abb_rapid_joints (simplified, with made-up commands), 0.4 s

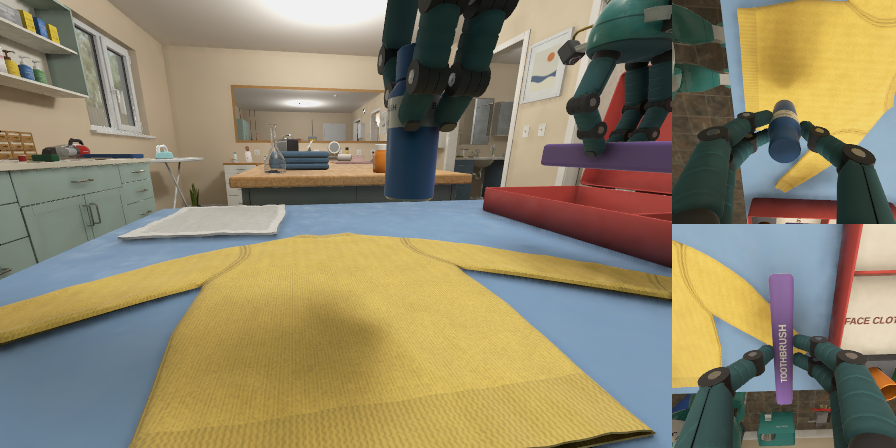R joints 112 98 -72 107 -74 96 -56, 465 -374 157, -1 -1 -100, 4 -100 1, 18, tips 0 -19 145, 12 17 146, -12 16 147. L joints 139 31 -77 99 -67 88 99, 367 -92 175, 0 0 -100, 100 1 0, 26, tips 0 24 145, 12 -20 146, -12 -19 146. Torso joints 374. Base. Head -8 15. Camera 187 -13 146, 96 -14 -26, -14 -99 0
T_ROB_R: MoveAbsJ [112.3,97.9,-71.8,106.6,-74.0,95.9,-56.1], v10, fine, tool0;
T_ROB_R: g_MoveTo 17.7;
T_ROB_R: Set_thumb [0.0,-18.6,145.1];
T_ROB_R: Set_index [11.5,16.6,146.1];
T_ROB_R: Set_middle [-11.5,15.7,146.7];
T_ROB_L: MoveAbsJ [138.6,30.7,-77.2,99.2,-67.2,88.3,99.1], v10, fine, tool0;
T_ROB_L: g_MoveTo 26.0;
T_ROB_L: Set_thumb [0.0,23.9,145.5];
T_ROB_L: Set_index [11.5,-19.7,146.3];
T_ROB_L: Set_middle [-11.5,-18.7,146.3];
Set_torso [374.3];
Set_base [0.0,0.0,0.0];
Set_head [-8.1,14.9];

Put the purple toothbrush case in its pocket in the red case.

T_ROB_R: MoveAbsJ [112.2,98.2,-71.8,106.5,-73.6,95.5,-56.4], v40, fine, tool0;
T_ROB_R: g_MoveTo 2.7;
T_ROB_R: Set_thumb [0.0,-10.4,142.5];
T_ROB_R: Set_index [11.5,11.3,144.5];
T_ROB_R: Set_middle [-11.5,8.4,144.4];
T_ROB_L: MoveAbsJ [138.6,30.6,-77.2,99.1,-67.2,88.3,99.2], v40, fine, tool0;
T_ROB_L: g_MoveTo 11.2;
T_ROB_L: Set_thumb [0.0,14.7,142.5];
T_ROB_L: Set_index [11.5,-12.0,143.6];
T_ROB_L: Set_middle [-11.5,-13.7,145.1];
Set_base [-0.9,-14.7,0.0];
